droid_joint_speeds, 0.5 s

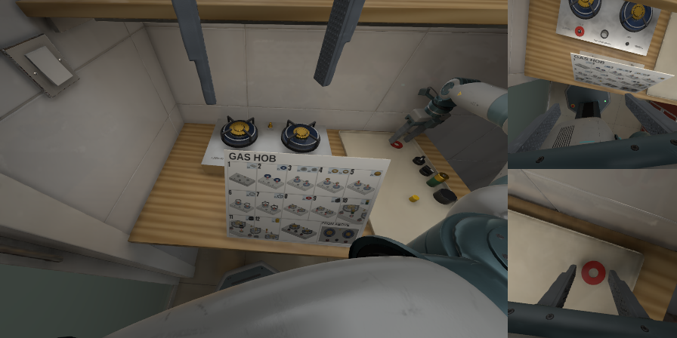R joints 81 79 -96 53 -80 70 163, 500 -838 36, 13 -2 -99, -17 -98 0, 64. L joints 129 2 -69 100 -46 100 -70, 310 -95 495, 0 -1 -100, 0 -100 1, 128. Torso joints 673. Base. Camera 126 -24 589, 58 -16 -80, -27 -96 0

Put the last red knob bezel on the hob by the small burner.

[0.01, -0.10, -0.01, -0.16, -0.03, 0.12, -0.05, 0.50, 0.00, 0.00, 0.00, 0.00, 0.00, 0.00, 0.00, 0.00, 0.000, 0.000, 0.000, 0.000]
